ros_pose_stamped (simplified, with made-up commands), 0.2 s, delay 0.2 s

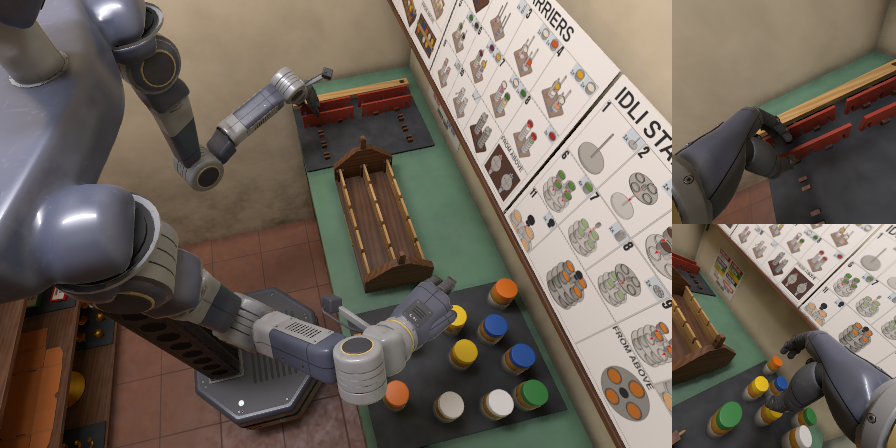R 479 -264 242, 32 20 -93, 80 48 37, 71, tips 15 4 125, 23 90 126, 6 90 125, -10 40 66, -21 39 60. L 404 472 80, 28 0 -96, -1 -100 0, 20, tips 15 -30 125, 24 -65 125, 6 -64 125, -10 -40 66, -21 -39 59. Base. Camera 308 -485 944, 6 52 -85, 97 -22 -6
right_pose: {position: {x: 0.4791, y: -0.2641, z: 0.2423}, orientation: {x: 0.483, y: 0.855, z: 0.166, w: 0.092}}
right_gripper: {position: 0.0709}
right_thumb: {thumb_x: 0.0151, thumb_y: 0.0039, thumb_z: 0.1248}
right_index: {index_x: 0.0234, index_y: 0.0899, index_z: 0.1256}
right_middle: {middle_x: 0.0062, middle_y: 0.0897, middle_z: 0.1252}
right_ring: {ring_x: -0.0099, ring_y: 0.0400, ring_z: 0.0658}
right_little: {little_x: -0.0211, little_y: 0.0391, little_z: 0.0595}
left_pose: {position: {x: 0.4042, y: 0.4719, z: 0.0796}, orientation: {x: 0.990, y: -0.004, z: 0.143, w: 0.000}}
left_gripper: {position: 0.0199}
left_thumb: {thumb_x: 0.0148, thumb_y: -0.0295, thumb_z: 0.1246}
left_index: {index_x: 0.0238, index_y: -0.0646, index_z: 0.1250}
left_middle: {middle_x: 0.0065, middle_y: -0.0642, middle_z: 0.1251}
left_ring: {ring_x: -0.0098, ring_y: -0.0400, ring_z: 0.0658}
left_little: {little_x: -0.0215, little_y: -0.0388, little_z: 0.0592}
base: {forward: 0.0000, left: 0.0000, turn_left: 0.000}

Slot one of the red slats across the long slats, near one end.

right_gripper: {position: 0.0715}
right_thumb: {thumb_x: 0.0153, thumb_y: 0.0031, thumb_z: 0.1247}
right_index: {index_x: 0.0234, index_y: 0.0897, index_z: 0.1256}
right_middle: {middle_x: 0.0064, middle_y: 0.0901, middle_z: 0.1252}
right_ring: {ring_x: -0.0107, ring_y: 0.0401, ring_z: 0.0661}
right_little: {little_x: -0.0214, little_y: 0.0391, little_z: 0.0592}
left_pose: {position: {x: 0.4044, y: 0.4721, z: 0.0556}, orientation: {x: 0.990, y: -0.004, z: 0.143, w: 0.000}}
left_gripper: {position: 0.0093}
left_thumb: {thumb_x: 0.0151, thumb_y: -0.0362, thumb_z: 0.1244}
left_index: {index_x: 0.0238, index_y: -0.0595, index_z: 0.1250}
left_middle: {middle_x: 0.0065, middle_y: -0.0582, middle_z: 0.1251}
left_ring: {ring_x: -0.0098, ring_y: -0.0400, ring_z: 0.0657}
left_little: {little_x: -0.0213, little_y: -0.0388, little_z: 0.0593}
base: {forward: 0.0001, left: 0.0000, turn_left: 0.000}
